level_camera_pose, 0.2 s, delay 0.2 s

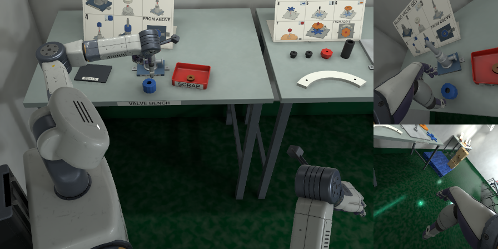R 348 809 456, 0 100 0, 93 0 36, 96, tips 15 -12 123, 21 106 124, 4 106 125, -13 107 122, -28 104 102. L -153 935 1157, 0 100 1, 40 0 -92, 71, tips 15 -4 124, 23 -89 125, 7 -90 125, -10 -40 66, -21 -39 59. Base. Camera 1046, 0 74 67, 100 0 0
R587702364500600500593500536096t500500500i500500500m500500500r500500500l500500500 L462734539500600501540500408071t500500500i500500500m500500500r500500500l500500500 B500500500

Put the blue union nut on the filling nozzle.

L462744539500600500545500411071
